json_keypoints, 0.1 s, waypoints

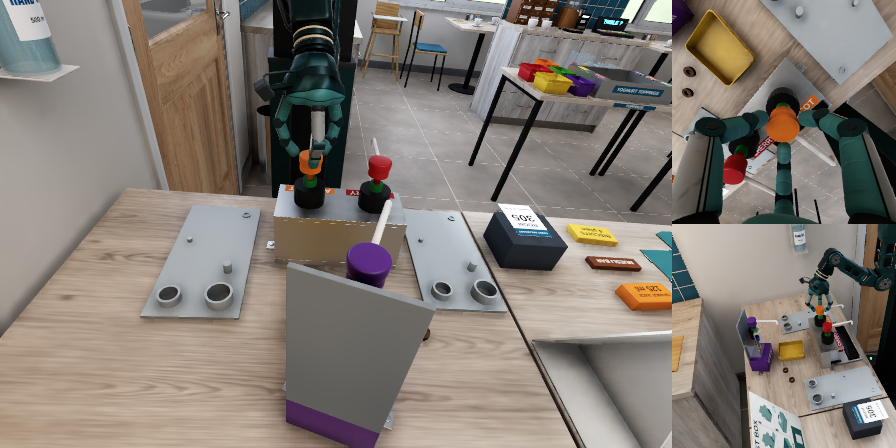R 359 -32 227, 0 0 -100, -99 -11 0, 43, tips 0 -30 151, 25 14 152, -26 15 151. Base. Camera 898 -80 505, -77 15 -62, 12 99 10
{"arm": {"points": [359.4, -32.4, 347.4, 390.6, -28.8, 227.4, 328.3, -35.7, 227.4], "thumb": [0.0, -30.0, 151.3], "index": [24.7, 14.3, 151.6], "middle": [-26.3, 15.2, 151.3]}, "base": [0.0, 0.0, 0.000]}

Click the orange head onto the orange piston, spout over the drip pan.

{"arm": {"points": [370.3, -42.3, 378.3, 406.6, -38.3, 258.2, 333.1, -45.4, 258.5], "thumb": [0.0, -35.0, 152.3], "index": [30.3, 17.4, 152.6], "middle": [-30.3, 17.2, 152.3]}, "base": [0.2, 0.0, 0.000]}
